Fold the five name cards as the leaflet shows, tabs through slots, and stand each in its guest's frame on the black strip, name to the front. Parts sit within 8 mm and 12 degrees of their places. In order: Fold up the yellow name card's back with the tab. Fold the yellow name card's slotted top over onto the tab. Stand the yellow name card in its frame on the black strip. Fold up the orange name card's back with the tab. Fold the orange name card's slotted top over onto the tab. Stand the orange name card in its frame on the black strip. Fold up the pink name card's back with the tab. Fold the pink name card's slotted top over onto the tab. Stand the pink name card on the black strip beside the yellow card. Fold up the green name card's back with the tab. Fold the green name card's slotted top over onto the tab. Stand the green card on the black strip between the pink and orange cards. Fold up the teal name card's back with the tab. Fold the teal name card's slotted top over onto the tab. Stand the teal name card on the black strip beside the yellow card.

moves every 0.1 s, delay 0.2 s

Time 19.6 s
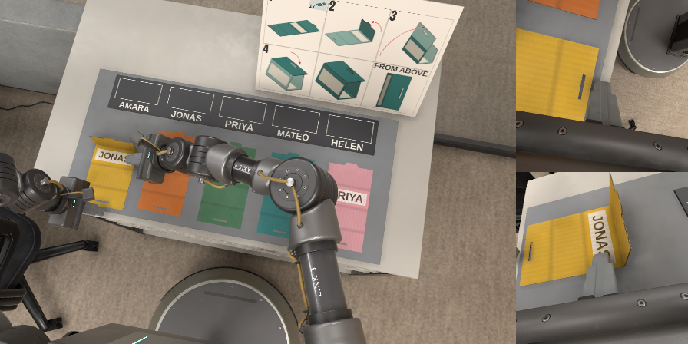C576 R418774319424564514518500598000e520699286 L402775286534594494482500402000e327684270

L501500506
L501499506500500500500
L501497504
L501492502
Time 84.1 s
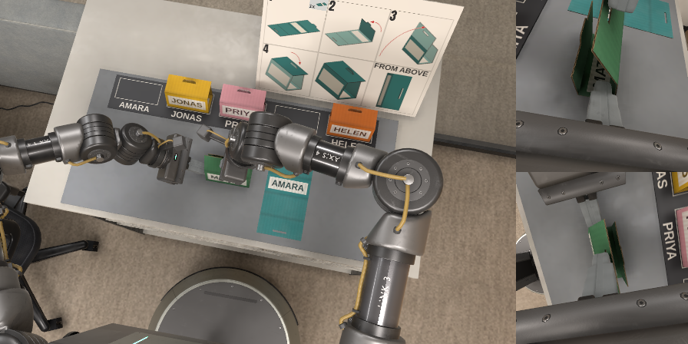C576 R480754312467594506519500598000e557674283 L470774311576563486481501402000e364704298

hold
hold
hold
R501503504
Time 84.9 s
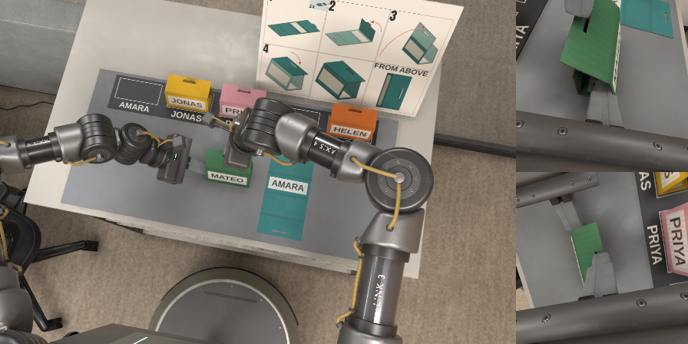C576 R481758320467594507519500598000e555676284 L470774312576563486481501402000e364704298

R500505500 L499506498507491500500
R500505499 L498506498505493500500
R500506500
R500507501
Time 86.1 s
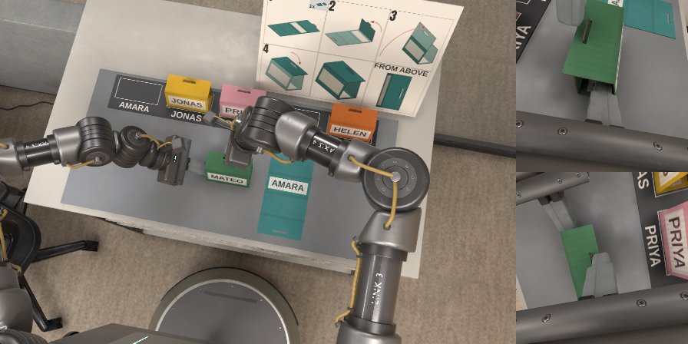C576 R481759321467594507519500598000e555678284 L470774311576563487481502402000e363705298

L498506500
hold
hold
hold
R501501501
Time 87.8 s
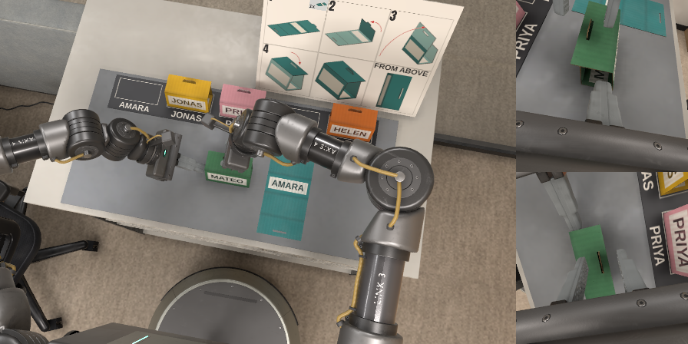C576 R480758318466594507519500598047e555677284 L463768312576564486481500402000e359701297

R499501493 L481478496
R499507496 L486482496
R499512499 L491487497
R500516500 L496494498
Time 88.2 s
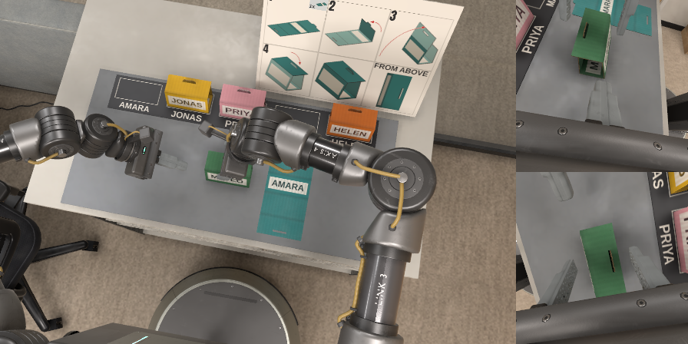C576 R479758314466594506519500598072e556677283 L455759311576564486481500402000e350695292

R500516500
R500511500 L500500500
hold
hold
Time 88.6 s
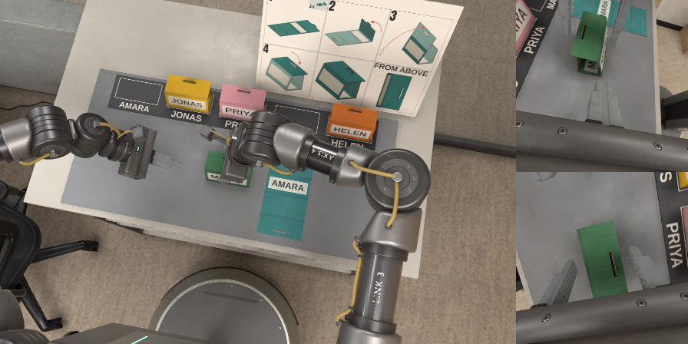C576 R479764314466594506519501598072e556681284 L453757311575564485481500402000e348693290

R500500499500499500475
hold
R501500500500500500500
hold
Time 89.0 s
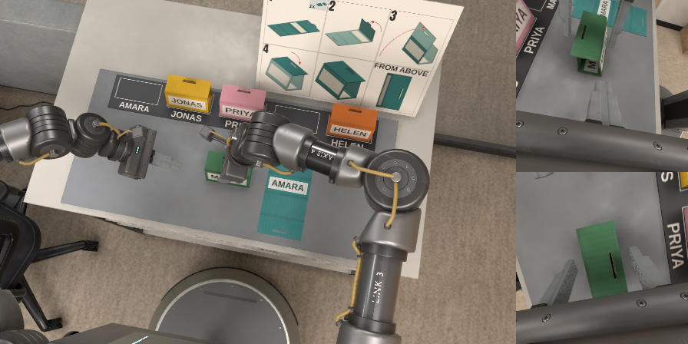C576 R479764314466594506518500598064e556681284 L453757311575564485481500402000e348693290

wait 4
R499499499
hold
hold
hold
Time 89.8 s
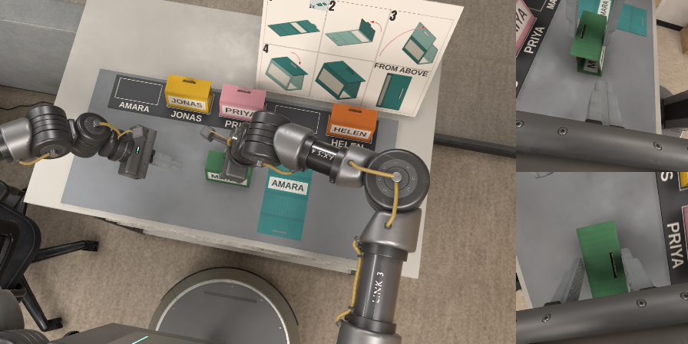C576 R479764314466594506519500598050e556681284 L453757311575564485481500402000e348693290

R501494500 Le501496501
R503489500 L501500500500499500540
R510488502 L505500498500499500540
R521492504 L510500495500500501540
R537494510 L520499493500500500540
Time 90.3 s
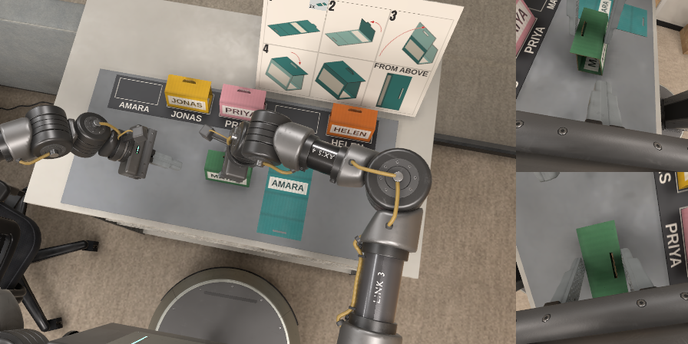C576 R479762314466594506519500598050e556680284 L453757311576564486481500402000e348692291

R550496514 L529499491500500500540
R558497518 L537499487500501500540
R558498521 L542498486501501500540
R550498523 L544499485
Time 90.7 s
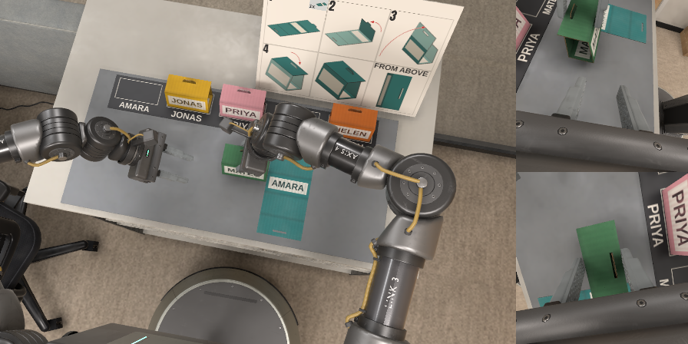C576 R492759318466594506519500598050e566677281 L460757308575564486482500402050e353693294

R540499526 L546499484500500500500
R528501531 L545498485e539501516
R519503536 L543498486
R514504540 L538499487
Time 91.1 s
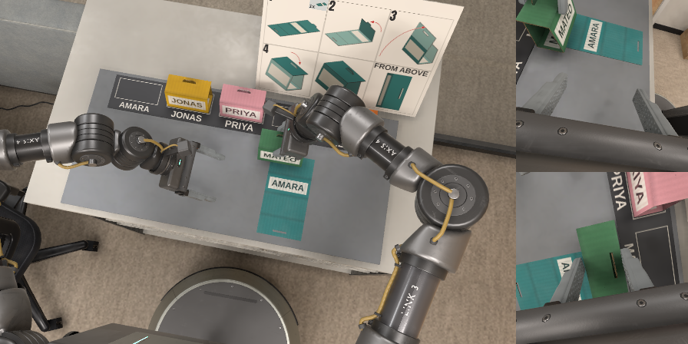C576 R513758327466594506519501598050e575676276 L478756302575564485481500402090e366696301

R512504541 L532499488
R509504534 L523499492
R506503525 L516499494
R503502514
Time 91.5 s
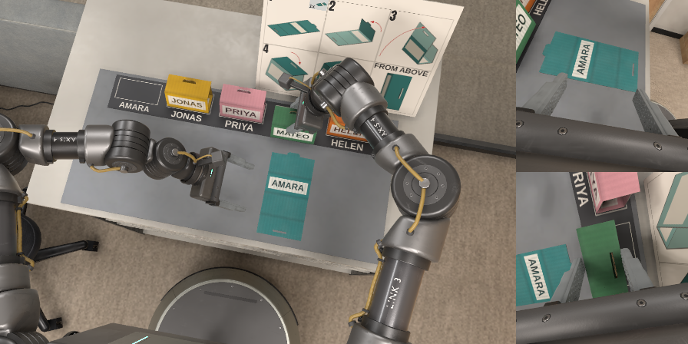C576 R520760343466594505519501598050e564678281 L494756297575564485481500402090e381696306

L503499499
hold
hold
hold
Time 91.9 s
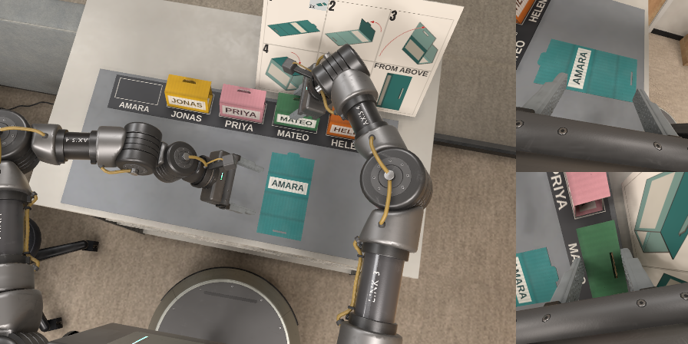C576 R522761350466594506519501598050e556679284 L499756296575564485481500402090e385697307

R499502499
R499505499
R500506499
R500506500501500499518
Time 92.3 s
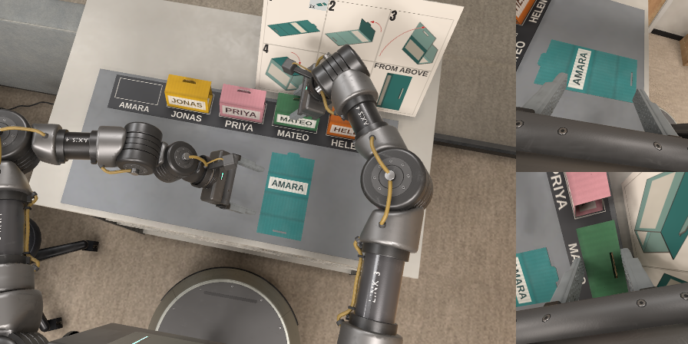C576 R522761350466594506519500598050e556679284 L499756296575564485481500402090e386697307

R500504500
R500502500500500500500
hold
hold
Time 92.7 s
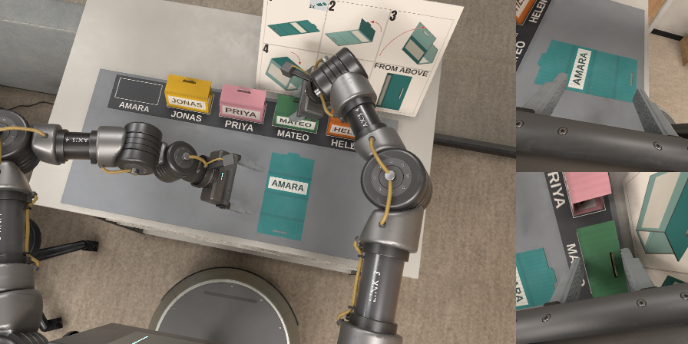C576 R522763350467594507519500598058e556681284 L499756296575564485481500402090e386697307

hold
R500489500
R500479499
R501474493 L499502499
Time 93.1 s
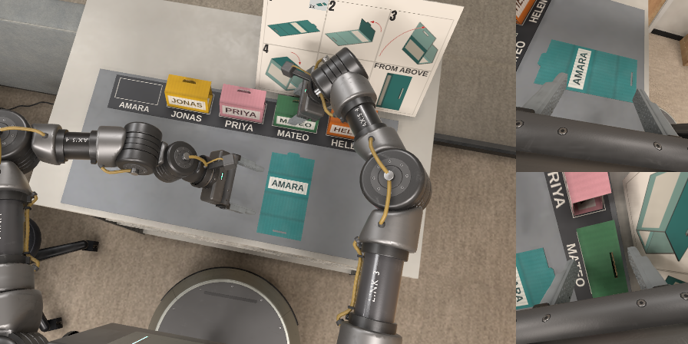C576 R522763350466594506519500598068e556681284 L499756296575564485481500402090e386697307

R502479484500501500460 L499505499
R505491472500501500460 L500509500
R506504461500500500460 L501511500
R507513452500500500460 L501513499
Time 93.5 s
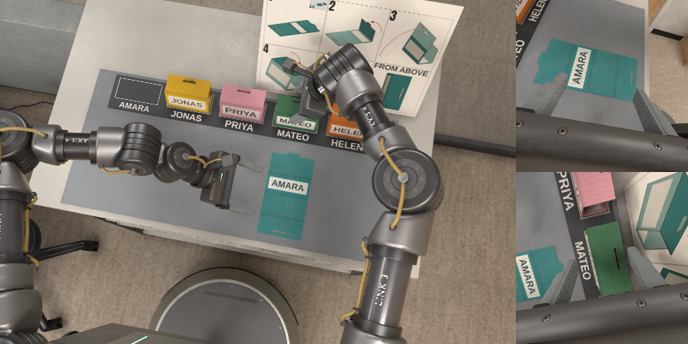C576 R522755347467594507519500598068e561675282 L498756296575564485481500402090e385697306

R507516449500500501460 L500512499
R506515456499500501472 L499510500
R504512467e524504485 L499507500
R501506483499500500500
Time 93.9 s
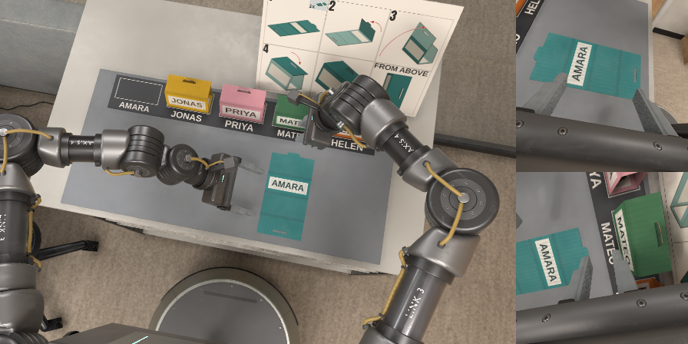C576 R525758329467594508520499598025e580676273 L499761296575564485481500402090e386701306

R500503494
hold
hold
hold
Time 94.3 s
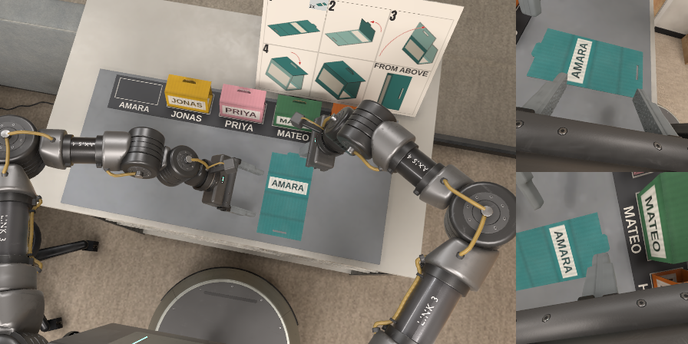C576 R526762320467594507520500598000e587677269 L498763296575564485481500402090e386702306

L500500500
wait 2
R496509507 L506507499
R491518515 L512515498
R488527520 L515522497
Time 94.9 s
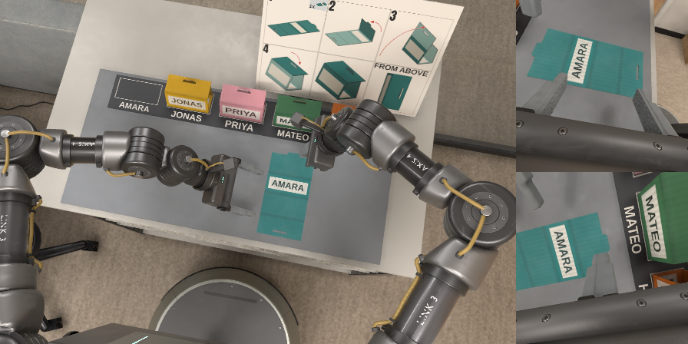C576 R526762320467594507520500598000e586677270 L499763296575564485481500402090e386702306

R489528520 L514523498
R493524511 L509519498
R497515503 L504513499
R499508499501500500500 L500509500
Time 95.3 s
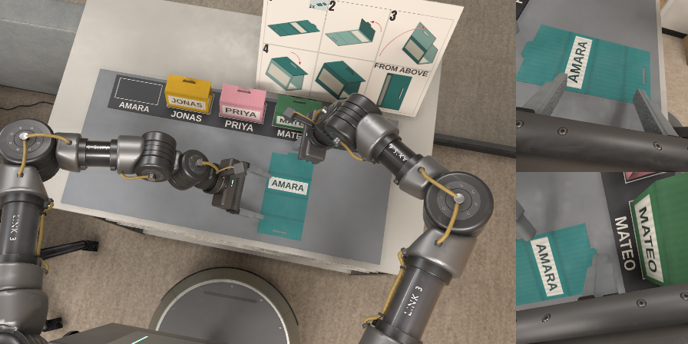C576 R522771327467594506520501598000e579684275 L504771295575564485481500402090e392708306

R499504498 L499507499
R499502496
R499501495 L498506500
R499499496 L499506500
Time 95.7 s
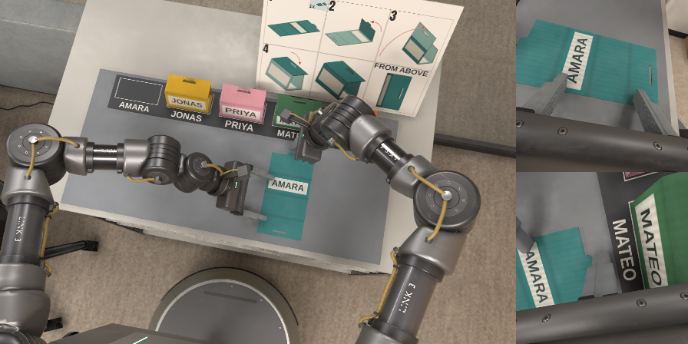C576 R521776328467594507520500598000e577687276 L505774295576564485481500402090e393711305

R500497498
R500492497
R499488496
R499484492
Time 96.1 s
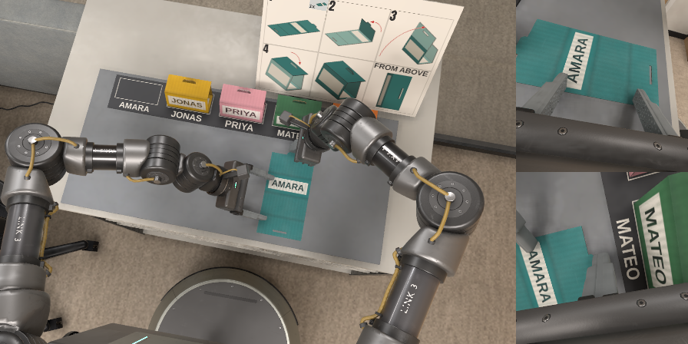C576 R521775327467594507520499598000e578686275 L505774295576563485481500402090e392711305

R498483491
R500496498
R501512506
R502519508
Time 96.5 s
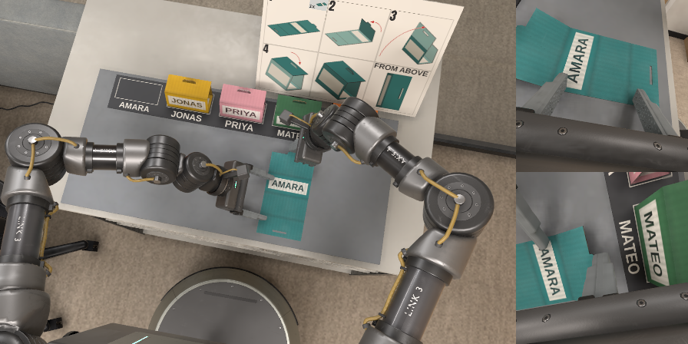C576 R520769325467594508520499598000e580683274 L505774295576563485481500402090e392711305

R501516505
R500508500
R499501496 L499506499500500502460
R499493496 L499506499500500502460
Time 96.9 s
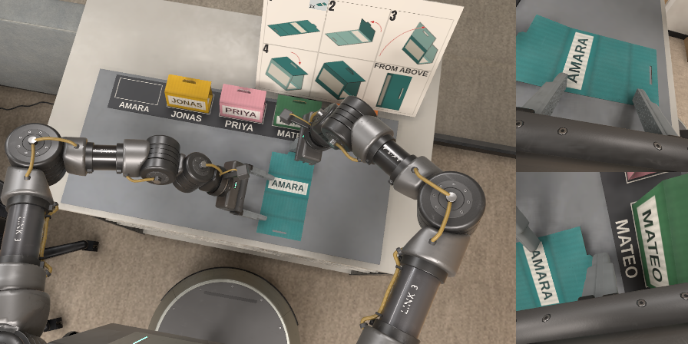C576 R521774327466594507520500598000e578686275 L505774295576563485481500402090e392711305

R499487495 L499506500500500502460
R498481490 L498506500500500502460
R497477484 L498506502500500502460
R495481477 L499506500500500501460
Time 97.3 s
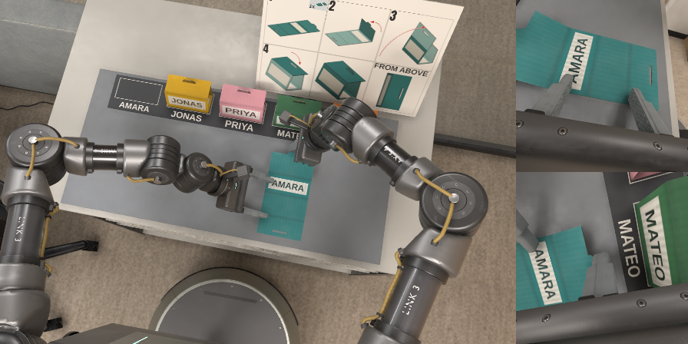C576 R520772326467594507520499598000e579685275 L505774294576563485480500402072e393711305

R494487472 L499506500500500501460
R493496468 L498506500500500502463e502497501
R494502469
R494509470
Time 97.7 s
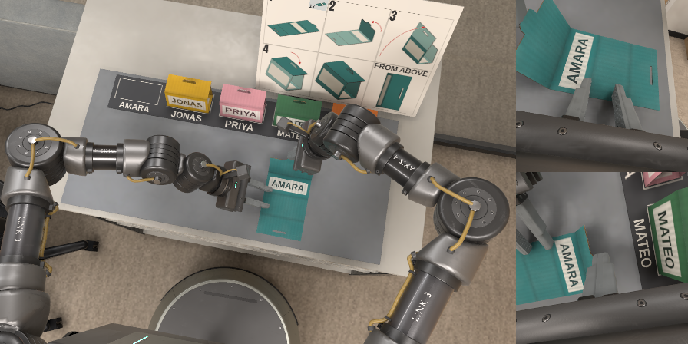C576 R519764317467594508520499598000e584680271 L505774295576563485481501402022e392711305

R495514474
R496519480
R497521486
R498518491
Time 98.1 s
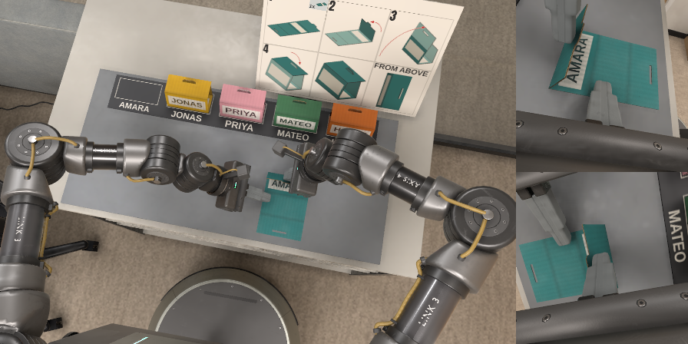C576 R516767305467594507520499598000e589682268 L505774295576563485480500402000e393710305

R499512496
R500501499
R501489502e500489500 Le503501500
R501476507
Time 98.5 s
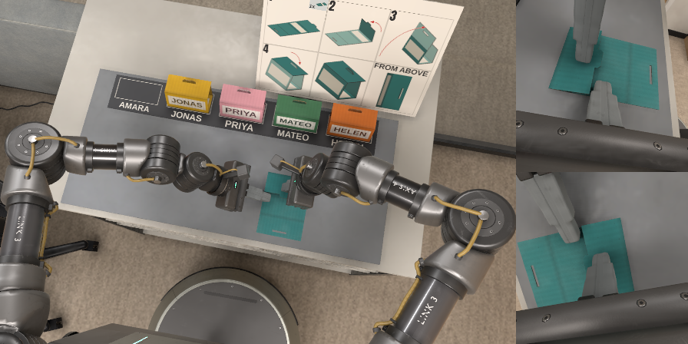C576 R516774301467594507520500598000e589687268 L505774295576563485480500402000e393710305

R501469508 L499505500
R499470495 L499500501
R496476478 L500495503
R493489463 L501492506
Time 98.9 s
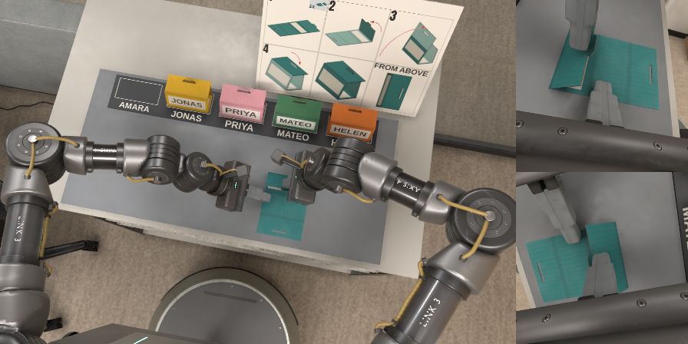C576 R516766303466594507520500598000e589681268 L505774295576564485480500402000e393710305

R491500455 L501492510500500500500
R489509450e503505498 L500495515
R489511450e499505501 L501497517
R491510459 L501498514
